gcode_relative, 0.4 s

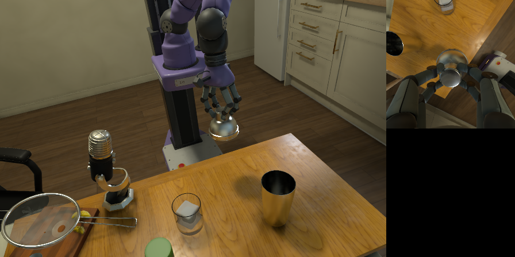R 540 -1 280, 11 0 -99, -86 -50 -9, 24, tips 19 -19 145, 18 20 146, -18 22 146, -18 -21 146. Camera 1166 -233 702, -80 17 -58, 30 95 -13

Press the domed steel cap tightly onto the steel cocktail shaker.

G91 G1 X29.7 Y20.5 Z-0.8 A-3.7 B-1.9 C0.9 S9.2
